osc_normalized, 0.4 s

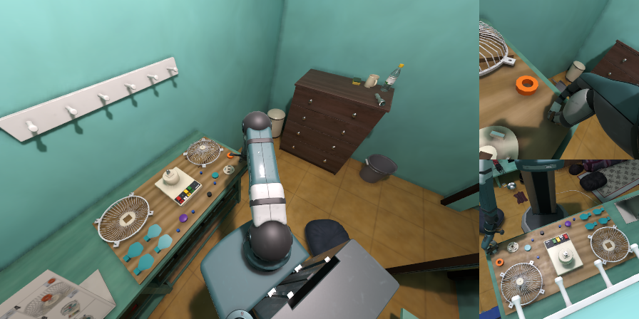R 608 -265 810, 22 18 -96, 66 -75 1, 10, tips 15 29 124, 15 66 125, 7 44 72. Base. Camera 5 131 1666, 54 -35 -77, -54 -84 0

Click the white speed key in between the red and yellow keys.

[0.010, 0.027, 0.005, -0.320, 0.237, 0.534, 0.84, 0.000, 0.000, 0.000, 0.000, 0.000, 0.000, 0.000, 0.000, 0.000, 0.000, 0.000, 0.000]
